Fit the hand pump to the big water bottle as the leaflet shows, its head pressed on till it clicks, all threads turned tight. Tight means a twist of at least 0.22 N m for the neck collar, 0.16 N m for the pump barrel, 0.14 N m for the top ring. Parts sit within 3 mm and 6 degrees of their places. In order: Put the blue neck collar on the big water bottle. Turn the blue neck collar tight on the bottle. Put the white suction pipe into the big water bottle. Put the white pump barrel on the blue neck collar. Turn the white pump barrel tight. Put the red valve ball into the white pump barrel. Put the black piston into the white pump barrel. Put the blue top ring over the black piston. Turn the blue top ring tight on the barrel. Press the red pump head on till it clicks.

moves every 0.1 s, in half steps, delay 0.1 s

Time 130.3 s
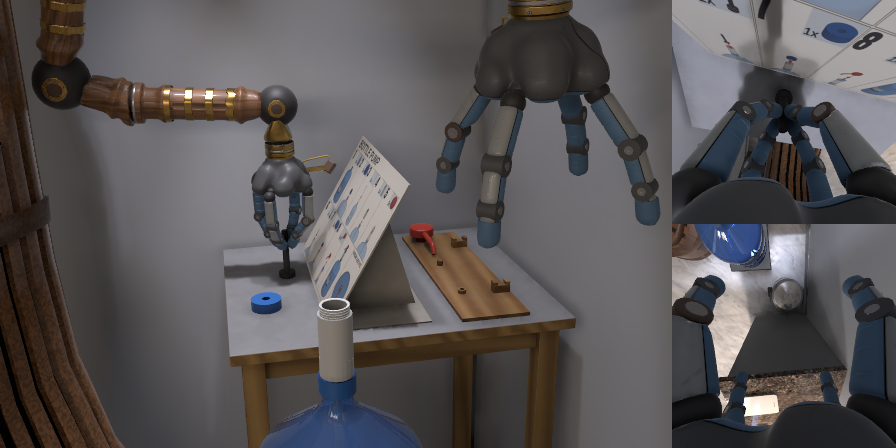C518 R548554431506600506577499437195t500390679i609500679m500609679r391500679e452481479 L468629612500600500592500462011t500515680i517500679m500484680r486500680e365542606

L498496500500502500500t500496497i495500497m500506496r506500496
L498474500t500493495i491500494m500510493r511500493
L498448496500500498500t500491495i488500493m500513492r513500492e495496508
L503432488499504490500r512500493e481492514
L512424477494508477500e464486515
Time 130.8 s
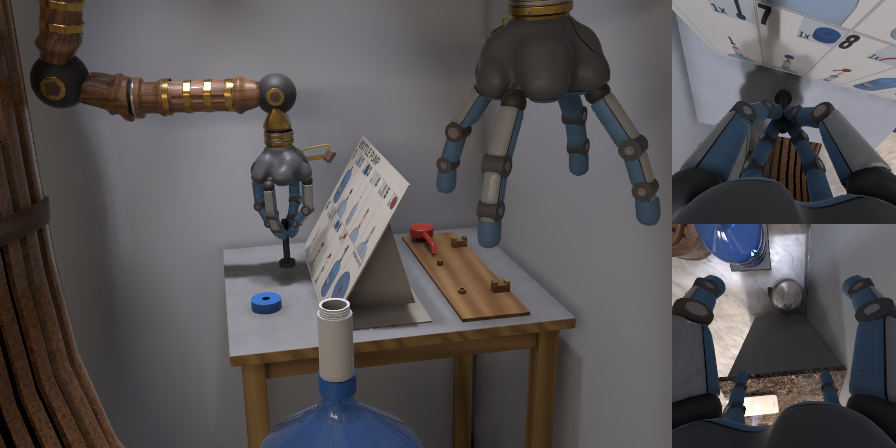C518 R548554432506600506577499437195t500390679i609500679m500609679r391500679e452481479 L469621612502600500592498461009t500514679i516500678m500485679r487500679e364541607

L525422454492516459500e438474520
L535424431490524443500e417462528
L538428417492526437500e417458528
L539434409496528435500e431460523
L538440401502530440500e450468515
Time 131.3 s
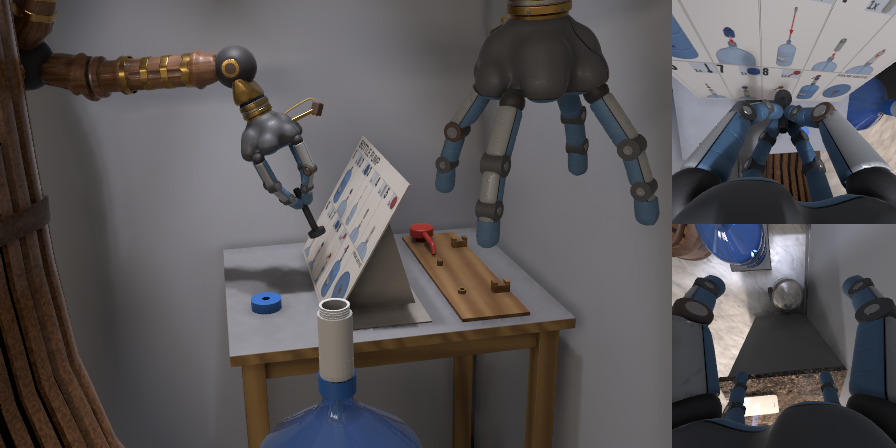C518 R548554431506600506577499437195t500390679i609500679m500609679r391500679e452481478 L479600595545589490572458445008t500514679i516500678m500485679r487500679e346533613

L536444397507530446500e471482507
L534450395512530455500e494498495
L531456390518530464500e513512487
L527460384525530474500e534524479
L524466384530528485500e553534475
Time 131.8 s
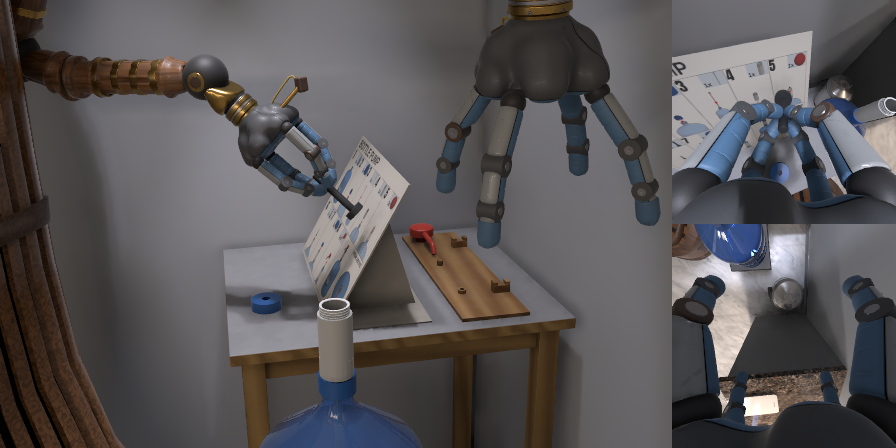C518 R548554431506600506577499437195t500390679i609500679m500609679r391500679e452481478 L491586566573566482532444423008t500514679i516500678m500485679r487500679e340530614

L522470382531530491500e567538474
L518476379533532495500e581542472
L512484381536532506500e600546462
L507490384536532518500e620546445
L504494396533530527500
